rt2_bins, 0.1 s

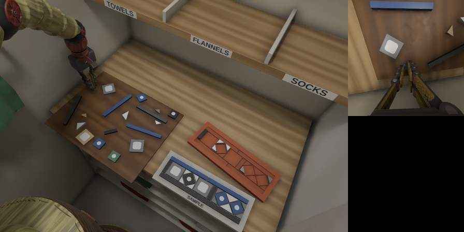R 626 370 31, -1 0 -100, -99 15 1, 11. Base. Camera 193 -290 845, 49 27 -83, 52 -85 3

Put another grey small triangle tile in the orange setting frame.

0 128 126 134 128 128 128 237 128 128 128
